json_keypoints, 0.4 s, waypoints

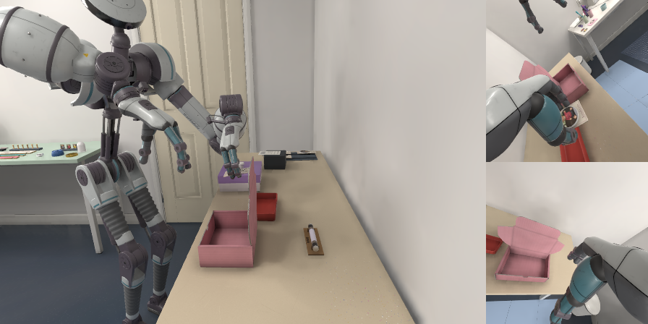R 593 -349 1077, 0 0 -100, 100 0 0, 119, tips 21 -14 152, 30 130 154, 6 130 155. L 591 4 940, 15 8 -99, -40 92 1, 54, tips 21 -19 153, 30 -94 155, 6 -95 154. Base. Camera 1165 -914 1295, -48 83 -29, 87 49 -6
{"right": {"points": [593.2, -349.0, 1197.0, 523.7, -349.2, 1077.0, 662.7, -349.4, 1077.0], "thumb": [21.3, -13.6, 151.9], "index": [30.0, 129.6, 153.6], "middle": [5.7, 130.3, 154.5]}, "left": {"points": [573.2, -5.2, 1058.5, 576.3, 38.2, 940.7, 606.3, -29.9, 939.9], "thumb": [21.4, -19.5, 153.3], "index": [29.8, -94.0, 154.5], "middle": [5.7, -94.6, 154.5]}, "base": [0.0, 0.0, 0.000]}

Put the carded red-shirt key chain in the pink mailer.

{"right": {"points": [593.2, -349.5, 1196.7, 523.7, -349.4, 1076.7, 662.7, -349.5, 1076.7]}, "left": {"points": [632.0, -165.9, 1048.8, 642.6, -127.4, 931.8, 667.2, -181.6, 931.4], "thumb": [21.5, -25.6, 152.9], "index": [29.7, -91.4, 153.7], "middle": [5.7, -92.4, 154.1]}, "base": [-0.1, 0.2, 0.000]}
